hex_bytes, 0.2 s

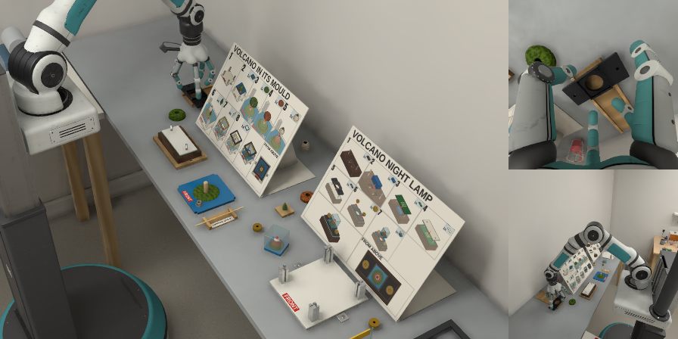R -196 1261 1985, 0 100 0, 86 0 50, 74, tips 0 -53 147, 86 -28 147, 24 33 147, -24 33 147, -85 -27 147. Base. Camera 2196, 0 64 77, 100 0 0

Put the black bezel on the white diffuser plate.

7F987191080080080087A800800800800800800800800800800800800800800800800800800
